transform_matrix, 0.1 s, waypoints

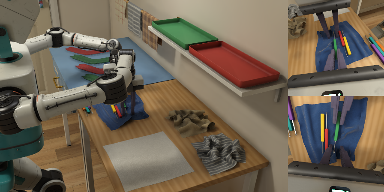R 496 -23 793, 0 1 -100, 98 -17 0, 30. L 507 79 806, -12 -70 -71, -99 17 -1, 10. Base. Camera 96 -1138 1554, 34 80 -50, 92 -39 0
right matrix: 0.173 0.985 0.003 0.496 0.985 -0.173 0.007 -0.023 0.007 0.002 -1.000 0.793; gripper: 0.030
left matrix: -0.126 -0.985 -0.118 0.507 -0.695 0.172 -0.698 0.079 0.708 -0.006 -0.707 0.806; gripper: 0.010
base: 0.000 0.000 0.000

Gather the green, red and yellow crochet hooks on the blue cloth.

right matrix: 0.174 0.985 0.003 0.496 0.985 -0.174 0.002 -0.025 0.003 0.003 -1.000 0.780
left matrix: -0.126 -0.985 -0.120 0.510 -0.696 0.174 -0.697 0.085 0.707 -0.004 -0.707 0.808; gripper: 0.005
